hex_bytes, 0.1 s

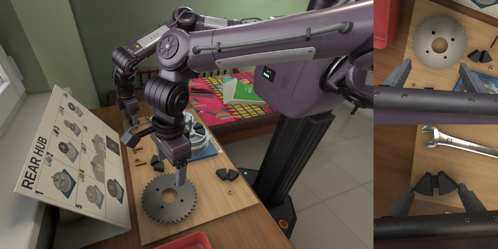R -237 512 683, -1 100 0, 62 0 -78, 78. L -32 382 311, 0 100 -1, -55 1 84, 85. Base. Camera 552, 1 61 79, 100 -2 0

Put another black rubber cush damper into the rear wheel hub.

80080080080080080068B8008008008008008003B4800800800
